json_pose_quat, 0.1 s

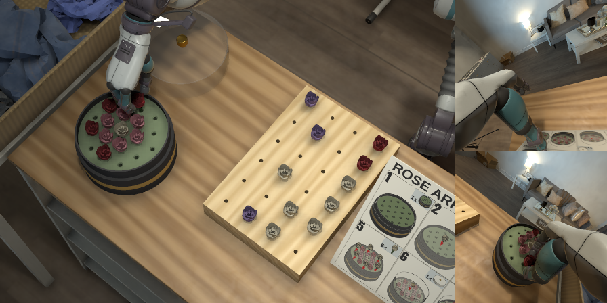R 532 -794 136, 1 0 -100, 97 -25 1, 18, tips 22 30 153, 23 82 155, 9 56 78. L 831 -53 295, 0 0 -100, -100 0 0, 119, tips 21 13 152, 30 -130 154, 6 -130 154. Camera 1224 -335 1441, -43 -16 -89, -30 95 -3
{"right": {"position": [0.532, -0.794, 0.136], "rotation": [0.002, 0.791, 0.612, 0.003], "gripper": 0.018, "thumb": [0.022, 0.030, 0.153], "index": [0.023, 0.082, 0.155], "middle": [0.009, 0.056, 0.078]}, "left": {"position": [0.831, -0.053, 0.295], "rotation": [0.000, 0.707, -0.707, 0.000], "gripper": 0.119, "thumb": [0.021, 0.013, 0.152], "index": [0.030, -0.130, 0.154], "middle": [0.006, -0.130, 0.154]}}

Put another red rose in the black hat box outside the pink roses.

{"right": {"gripper": 0.020, "thumb": [0.022, 0.028, 0.153], "index": [0.023, 0.084, 0.155]}}
